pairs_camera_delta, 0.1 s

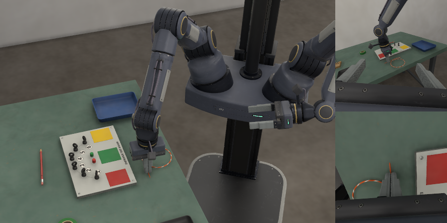R -68 194 1895, -2 76 64, -96 17 -22, 0. L 271 18 1785, -98 9 15, 10 -42 90, 110. Camera 2233, 2 -76 -64

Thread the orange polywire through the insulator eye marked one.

R: position x=-2 y=-1 z=+0 rotation rx=-0.9 ry=-0.7 rz=+0.0 grip=-1 | L: position x=+0 y=+0 z=+0 rotation rx=-0.1 ry=+0.0 rz=+0.0
